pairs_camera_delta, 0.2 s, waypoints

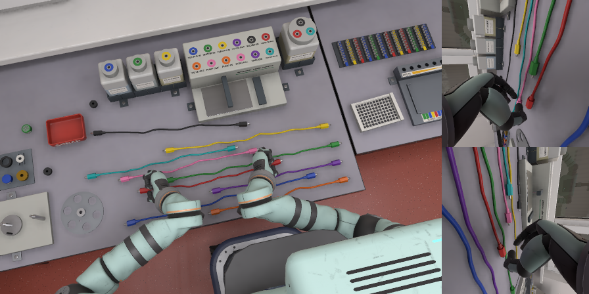R 141 42 1064, 58 1 81, -32 -92 24, 5, tips 15 27 91, 15 52 92, 5 37 62. L -195 111 1042, -61 30 73, 17 95 -25, 5, tips 15 -27 91, 15 -52 92, 5 -36 63. Base. Camera 1801, 0 -26 -97

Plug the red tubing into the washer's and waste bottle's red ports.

R: grip=-1 thumb thumb_x=+0 thumb_y=-1 thumb_z=-1 index index_x=+0 index_y=+0 index_z=+0 middle middle_x=+0 middle_y=+0 middle_z=+0 | L: position x=+1 y=+0 z=+0 grip=+1 thumb thumb_x=+0 thumb_y=+0 thumb_z=+0 index index_x=+0 index_y=+0 index_z=+0 middle middle_x=+0 middle_y=+0 middle_z=+0 | base forward=+0 left=+0 turn_left=+0.0
